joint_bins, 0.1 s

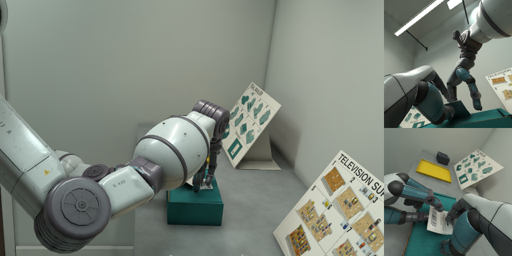R joints 54 29 -44 95 59 -76 -14, 690 -51 916, -9 -5 -99, 54 84 -9, 51, tips 21 22 153, 30 93 155, 6 93 154. L joints 13 14 -39 104 81 42 -64, 642 -8 937, 94 -14 -31, -33 -22 -92, 10, tips 20 -36 153, 24 -78 154, 9 -54 84. Torso joints 542. Base. Camera 343 -1080 1439, 27 91 -31, 96 -26 8

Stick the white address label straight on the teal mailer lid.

128 128 128 128 128 128 128 118 128 128 128 128 128 128 128 128 128 127 129 128 129 128 128 128 43 128 128 128 128 128 128 128 130 130 128 128 128 128
